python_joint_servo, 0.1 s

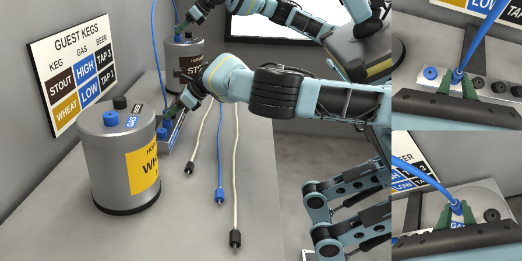R joints 143 46 -91 76 75 -65 35, 742 -348 279, 72 -1 -69, -3 -100 -1, 24. L joints 134 17 -107 86 54 -64 83, 700 52 98, 72 -1 -70, -2 -100 0, 24. Torso joints 286. Base. Camera 481 885 546, 13 -85 -51, -99 -15 1
right.servo_j([2.493, 0.802, -1.592, 1.318, 1.307, -1.142, 0.604])
right.gripper.move(0.024)
left.servo_j([2.344, 0.290, -1.865, 1.505, 0.937, -1.111, 1.448])
left.gripper.move(0.024)
torso.move(0.286)
base.move(0.000, 0.000, 0.000)

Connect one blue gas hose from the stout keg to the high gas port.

right.servo_j([2.470, 0.803, -1.597, 1.319, 1.306, -1.132, 0.606])
right.gripper.move(0.000)
left.servo_j([2.330, 0.278, -1.890, 1.484, 0.935, -1.087, 1.456])
left.gripper.move(0.000)
